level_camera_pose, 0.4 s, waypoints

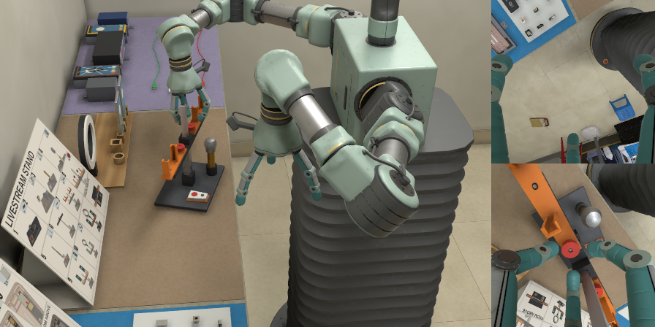R -162 952 1542, 10 99 -6, 36 -9 -93, 39, tips 0 -28 147, 24 13 146, -23 14 146. L 51 770 1002, 0 100 0, -8 0 100, 142, tips 0 82 147, 71 -41 147, -71 -41 147. Base. Camera 1959, -1 59 81, 100 1 0
R459738635510599494536491407039t500500500i500500500m500500500 L513693501500600500492500600142t500500500i500500500m500500500 B500500500

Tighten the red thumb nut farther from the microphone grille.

R457728635509600495555491417039t500501499i500500501 B500500499
